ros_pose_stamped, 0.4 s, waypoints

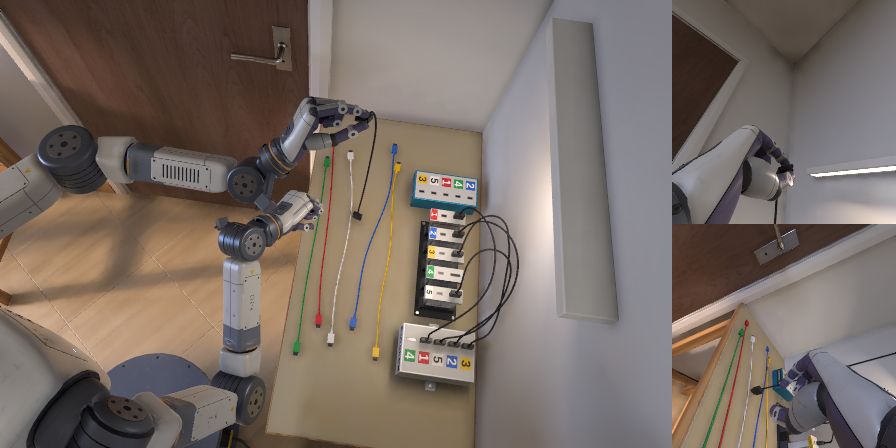R 621 -226 935, 36 -45 -82, 93 16 32, 14, tips 15 26 125, 15 67 125, 7 44 74, -10 40 66, -22 39 59. L 668 -292 1301, 61 -79 1, -34 -28 -90, 0, tips 16 -40 124, 16 -60 125, 7 -45 63, -10 -43 56, -22 -42 51. Base. Camera 207 -480 2000, 37 17 -91, 50 -86 4
right_pose: {position: {x: 0.6207, y: -0.2263, z: 0.9348}, orientation: {x: 0.647, y: 0.701, z: -0.046, w: 0.298}}
right_gripper: {position: 0.0143}
right_thumb: {thumb_x: 0.0148, thumb_y: 0.0262, thumb_z: 0.1246}
right_index: {index_x: 0.0150, index_y: 0.0673, index_z: 0.1255}
right_middle: {middle_x: 0.0067, middle_y: 0.0438, middle_z: 0.0736}
right_ring: {ring_x: -0.0097, ring_y: 0.0402, ring_z: 0.0659}
right_little: {little_x: -0.0215, little_y: 0.0390, little_z: 0.0595}
left_pose: {position: {x: 0.6682, y: -0.2917, z: 1.3010}, orientation: {x: -0.371, y: 0.597, z: -0.708, w: 0.070}}
left_gripper: {position: 0.0000}
left_thumb: {thumb_x: 0.0160, thumb_y: -0.0401, thumb_z: 0.1236}
left_index: {index_x: 0.0161, index_y: -0.0596, index_z: 0.1248}
left_middle: {middle_x: 0.0068, middle_y: -0.0448, middle_z: 0.0628}
left_ring: {ring_x: -0.0102, ring_y: -0.0431, ring_z: 0.0560}
left_little: {little_x: -0.0218, little_y: -0.0418, little_z: 0.0509}
base: {forward: 0.0000, left: 0.0000, turn_left: 0.000}

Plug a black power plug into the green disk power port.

right_pose: {position: {x: 0.6206, y: -0.2263, z: 0.9348}, orientation: {x: 0.647, y: 0.701, z: -0.046, w: 0.298}}
right_gripper: {position: 0.0145}
right_thumb: {thumb_x: 0.0147, thumb_y: 0.0265, thumb_z: 0.1246}
right_index: {index_x: 0.0151, index_y: 0.0675, index_z: 0.1259}
right_middle: {middle_x: 0.0066, middle_y: 0.0439, middle_z: 0.0736}
right_ring: {ring_x: -0.0098, ring_y: 0.0401, ring_z: 0.0659}
right_little: {little_x: -0.0214, little_y: 0.0388, little_z: 0.0593}
left_pose: {position: {x: 0.6695, y: -0.2955, z: 1.2943}, orientation: {x: -0.371, y: 0.597, z: -0.708, w: 0.070}}
left_thumb: {thumb_x: 0.0160, thumb_y: -0.0471, thumb_z: 0.1216}
left_index: {index_x: 0.0175, index_y: -0.0512, index_z: 0.1222}
left_middle: {middle_x: 0.0067, middle_y: -0.0448, middle_z: 0.0630}
left_ring: {ring_x: -0.0107, ring_y: -0.0426, ring_z: 0.0556}
left_little: {little_x: -0.0209, little_y: -0.0409, little_z: 0.0515}
base: {forward: 0.0000, left: -0.0001, turn_left: 0.000}
